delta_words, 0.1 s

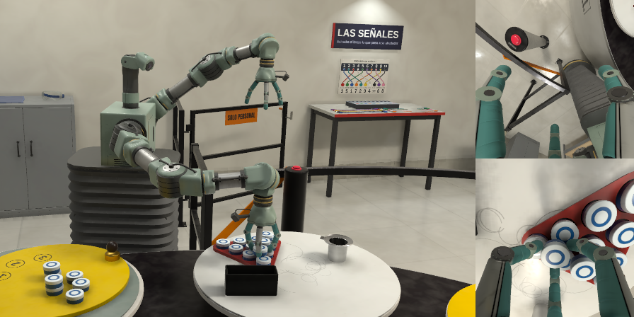R 101 701 1535, 0 100 0, 19 0 98, 44, tips 0 -30 146, 27 15 147, -26 15 147. L 125 337 2171, 0 100 0, 2 0 -100, 142, tips 0 82 147, 71 -41 147, -71 -41 147. Base. Camera 837, 1 26 97, 100 -4 0

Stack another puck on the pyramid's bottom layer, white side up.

R right 0 open 5t500497500i502501500m498502500 L right 0 tipaway 0 B500500500
